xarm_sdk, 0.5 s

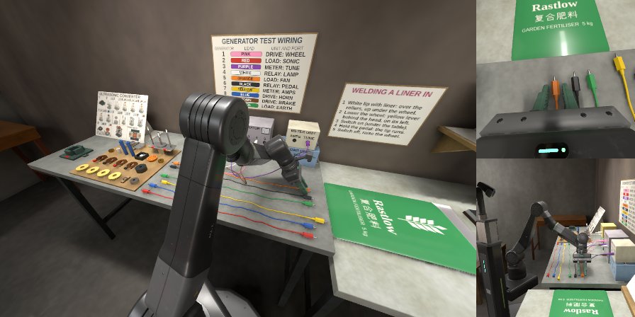R 63 -592 16, -53 -30 -79, -50 87 0, 26. Base. Head -42 34. Camera -105 -62 500, 61 -55 -57, -67 -74 0
arm.set_servo_cartesian([62.8, -592.4, 16.4, -179.9, -37.9, -150.3])
arm.set_gripper_position(198)
base.move(0.0, 0.0, 0.0)
head.move(-42.3, 34.5)

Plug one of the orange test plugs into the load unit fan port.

arm.set_servo_cartesian([63.4, -592.4, 17.7, -179.9, -37.8, -150.3])
arm.set_gripper_position(0)
